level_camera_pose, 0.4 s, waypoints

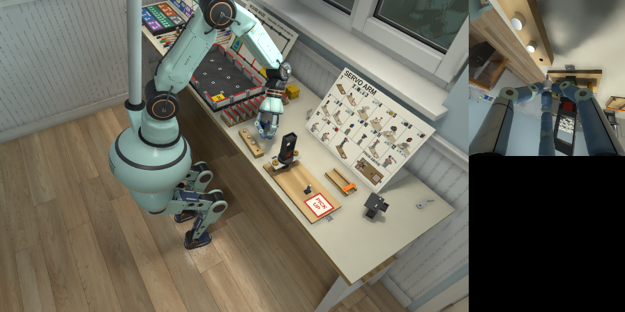R 146 889 894, -15 77 -62, 96 -5 -28, 8, tips 0 -14 146, 12 9 147, -6 3 142. Base. Camera 1734, 1 75 66, 100 -2 0
R536722474485577438596495472008t500500500i500500500m500500500 B500500500

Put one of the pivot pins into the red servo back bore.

R551722478470567432589545505000t500506497i494490496
